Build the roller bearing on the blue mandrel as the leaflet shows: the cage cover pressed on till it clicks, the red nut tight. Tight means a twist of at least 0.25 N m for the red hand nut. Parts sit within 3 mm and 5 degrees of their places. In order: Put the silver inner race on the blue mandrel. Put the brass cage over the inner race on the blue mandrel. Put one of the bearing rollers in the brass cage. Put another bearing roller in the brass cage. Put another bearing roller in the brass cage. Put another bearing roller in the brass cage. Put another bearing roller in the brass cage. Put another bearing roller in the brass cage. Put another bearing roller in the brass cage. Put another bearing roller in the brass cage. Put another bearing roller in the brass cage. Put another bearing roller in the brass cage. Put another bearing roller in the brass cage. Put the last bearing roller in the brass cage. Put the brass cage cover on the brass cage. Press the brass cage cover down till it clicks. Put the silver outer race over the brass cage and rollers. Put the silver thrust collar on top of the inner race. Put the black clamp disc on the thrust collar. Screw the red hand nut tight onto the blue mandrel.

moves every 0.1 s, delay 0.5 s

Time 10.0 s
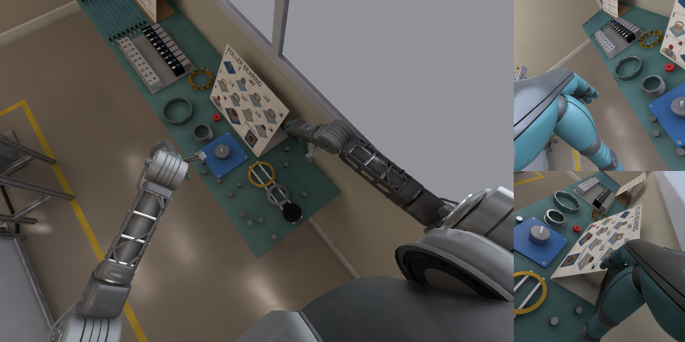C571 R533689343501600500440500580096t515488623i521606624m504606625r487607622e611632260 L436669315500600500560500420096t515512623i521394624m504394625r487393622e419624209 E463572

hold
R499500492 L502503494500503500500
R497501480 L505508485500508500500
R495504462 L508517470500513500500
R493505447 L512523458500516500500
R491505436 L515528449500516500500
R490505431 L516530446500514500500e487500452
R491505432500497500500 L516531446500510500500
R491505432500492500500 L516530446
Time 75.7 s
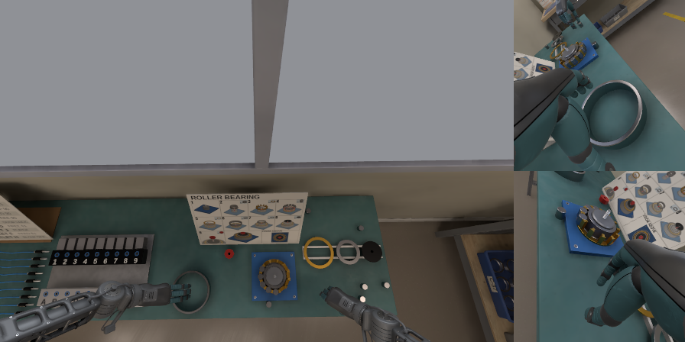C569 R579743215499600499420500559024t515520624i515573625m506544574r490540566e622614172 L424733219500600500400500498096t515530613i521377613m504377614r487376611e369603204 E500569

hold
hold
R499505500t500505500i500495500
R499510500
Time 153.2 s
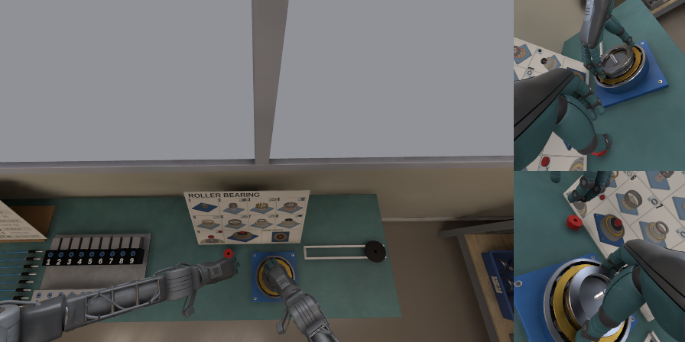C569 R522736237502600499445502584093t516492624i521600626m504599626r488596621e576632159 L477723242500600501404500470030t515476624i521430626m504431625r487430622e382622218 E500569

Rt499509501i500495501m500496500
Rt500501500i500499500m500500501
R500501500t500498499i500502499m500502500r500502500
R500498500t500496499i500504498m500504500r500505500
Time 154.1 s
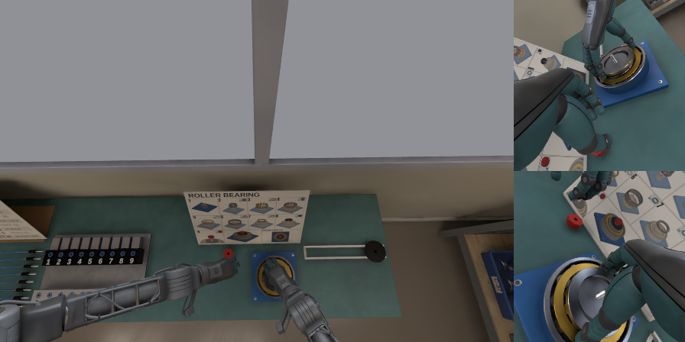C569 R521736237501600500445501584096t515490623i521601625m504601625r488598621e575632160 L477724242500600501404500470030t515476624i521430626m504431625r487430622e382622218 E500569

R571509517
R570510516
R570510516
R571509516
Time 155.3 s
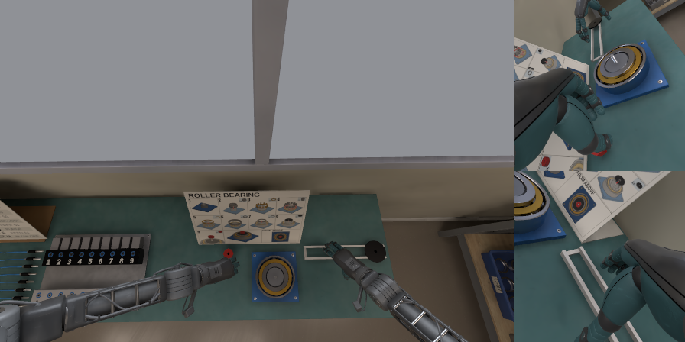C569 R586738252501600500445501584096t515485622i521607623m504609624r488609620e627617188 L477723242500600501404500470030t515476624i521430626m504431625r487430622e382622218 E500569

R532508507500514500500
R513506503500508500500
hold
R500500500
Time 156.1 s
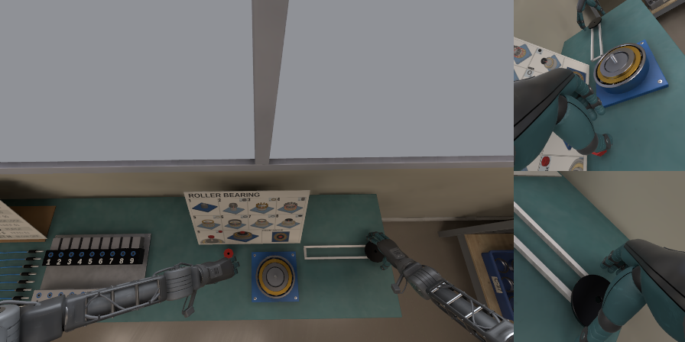C569 R622744260500600500473500596096t515485622i521607623m504609624r488609620e631615200 L477724242500600501404500470030t515476624i521430626m504431625r487430622e382622218 E500569

R501509501t500504502i500495502
R500507500t500504501i500495500m500494500r500494501
R501504500i500497500r500494500
Rt500507501i500496500m500494501r500495500
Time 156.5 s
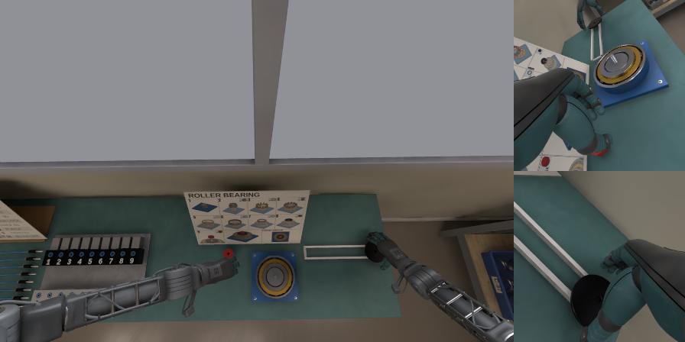C569 R622744260500600500473500596096t515486622i521607624m504608624r488608621e631615200 L477724242500600501404500470030t515476624i521430626m504431625r487430622e382622218 E500569

Ri500496500m500494501r500495500
Ri500495500m500495500r500495500
Rt500501501i500496500m500496500r500495500
Rt500496499i500496500m500496500r500495500
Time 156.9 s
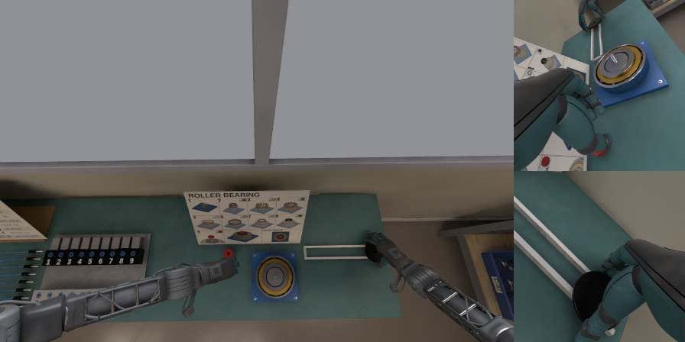C569 R623747260500600500473500596094t515491624i521599626m504600625r488600622e630618202 L477723242500600501404500470030t515476624i521430626m504431625r487430622e382622218 E500569

Ri500496500m500495500r500495500
Ri500501500m500495500r500495500
Rm500495500r500495500
Rt500505501i500498500m500500499
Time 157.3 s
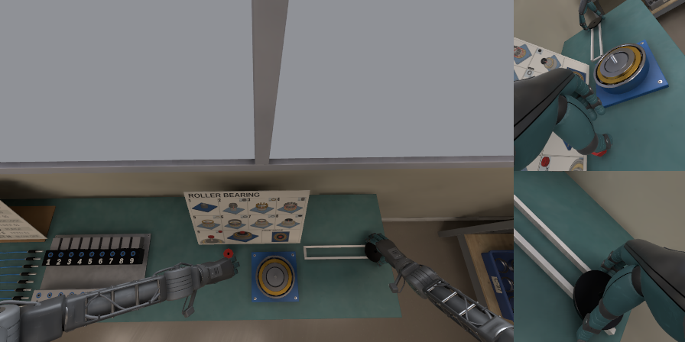C569 R623747260500600500473500596082t515497625i521594626m504594625r488594621e630618202 L477724242500600501404500470030t515476624i521430626m504431625r487430622e382622218 E500569

Rt500511502i500493500m500499499
Rt500516503i500491501m500498500
Rt500514502i500493500
R500499501t500513501i500492500m500494500r500499500
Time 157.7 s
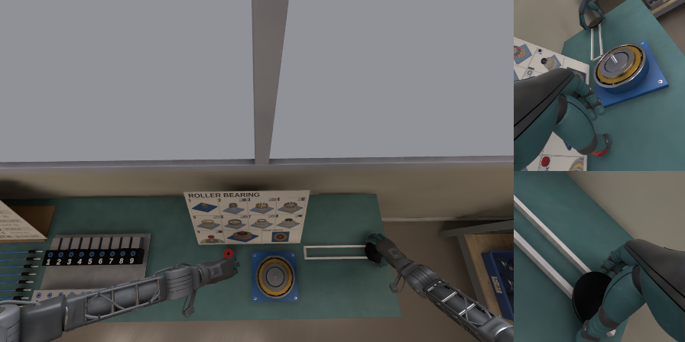C569 R623747260500600500473500596085t515492624i521593626m504589626r488588621e630618202 L477723242500600501404500470030t515476624i521430626m504431625r487430622e382622218 E500569

R500497501
R500490501
R500479500500498500500
R493466498500497500500
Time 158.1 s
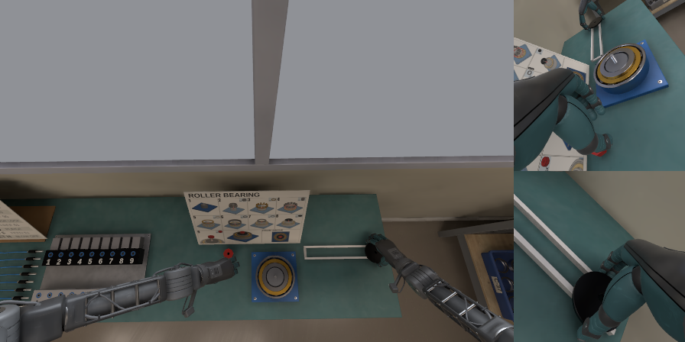C569 R623747260500600499473500596078t515498625i521590626m504590625r488586621e630618202 L477723242500600501404500470030t515476624i521430626m504431625r487430622e382622218 E500569

R481454496500496500500
R463454491500496500500
R448463489500495500500
R438477486500495501500
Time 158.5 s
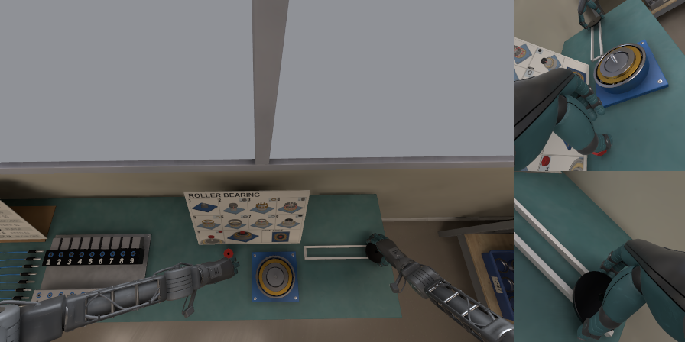C569 R622743260500600499472500596076t515498625i521589626m504589625r488586622e632615200 L476723242500600501404500470030t515476624i521430626m504431625r487430622e382622218 E500569

R435487487501495501500
R434494486500496500500
R432498485500496500500
R432499486500495500500
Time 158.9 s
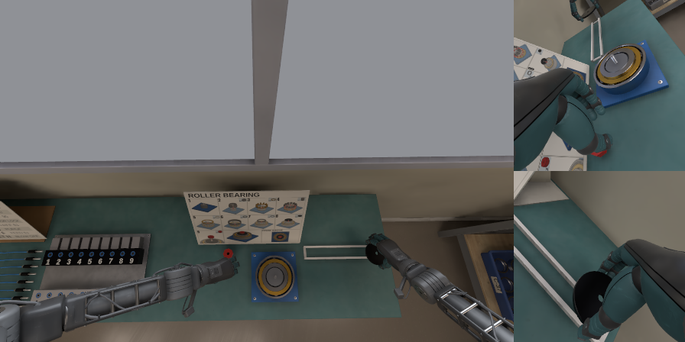C569 R610727257500600499466501594076t515498625i521589626m504589625r488586622e634606186 L477724242500600500404500470030t515476624i521430626m504431625r487430622e382622218 E500569

R432499485500495501500
R432499486500495501500
R432499485500496501500
R432499485501495500500
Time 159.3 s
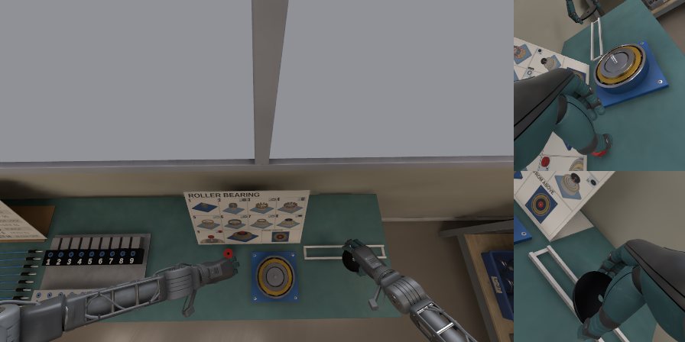C569 R584724252500600499460501592076t515498625i521589626m504589625r488586622e620614170 L477723242500600500404500470030t515476624i521430626m504431625r487430622e382622218 E500569

R432499485500495500500
R433501485500495500500
R436504486500496500500
R447508488500496501500e467509500
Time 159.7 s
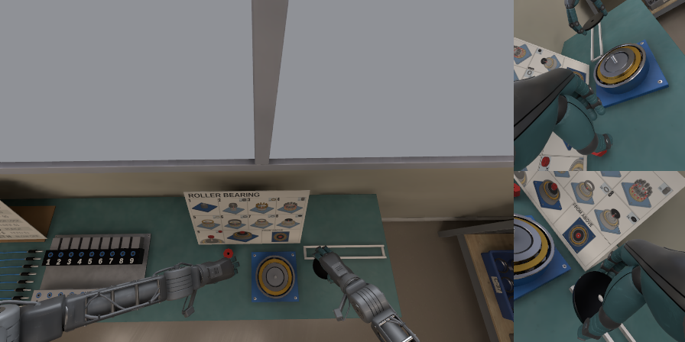C569 R557724246500600499454501589076t515498625i521589626m504589625r488586622e603622161 L477724242500600501404500470030t515476624i521430626m504431625r487430622e382622218 E500569

R464511492500496501500e484509507
R483510497500497500500e496507508
R493505498e498504504
hold
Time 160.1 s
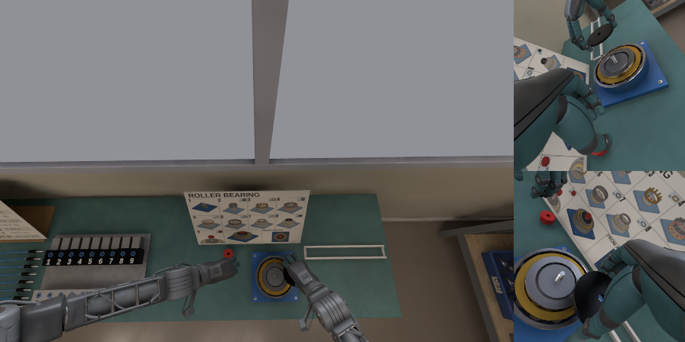C569 R531725240500600499449501586076t515498625i521589626m504589625r488586622e582627155 L477724242500600501404500470030t515476624i521430626m504431625r487430622e382622218 E500569

hold
hold
hold
R501502500501500499500
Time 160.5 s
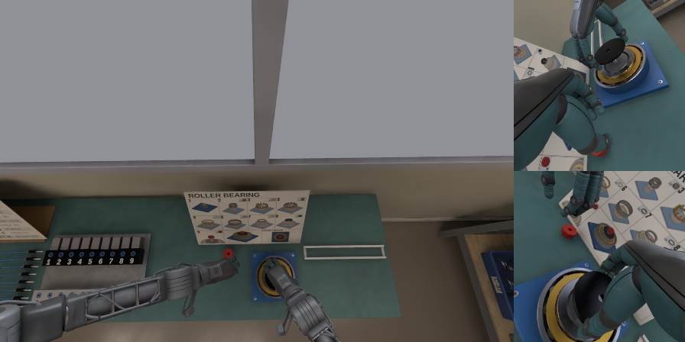C569 R520729237500600499446501584076t515498625i521589626m504589625r488586622e578630157 L477724242500600501404500470030t515476624i521430626m504431625r487430622e382622218 E500569

R502504500501500498500
R501504499
hold
hold
hold
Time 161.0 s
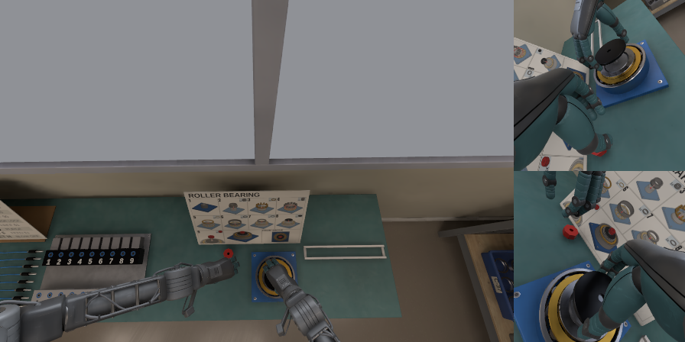C569 R520728237500600499446501584076t515498625i521589626m504589625r488586622e577630157 L477724242500600501404500470030t515476624i521430626m504431625r487430622e382622218 E500569

R500499501
hold
R500499501
R500499501
